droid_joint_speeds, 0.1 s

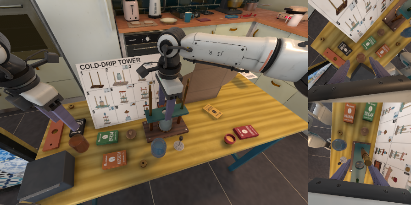R joints 97 7 -96 77 -81 87 -44, 480 15 142, -1 1 -100, 92 40 0, 71. L joints 128 81 -119 127 -82 90 29, 349 342 174, 6 -2 -100, -27 -96 0, 78. Torso joints 332. Base. Head 8 46. Camera 150 11 522, 69 10 -72, 14 -99 0

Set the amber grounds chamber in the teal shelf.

[0.24, 0.44, 0.19, 0.59, 0.20, 0.15, 0.53, 0.44, -0.37, -0.05, -0.17, 0.03, -0.27, -0.26, 0.01, 0.39, 0.000, 0.000, 0.000, 0.00, 0.00, 0.00]
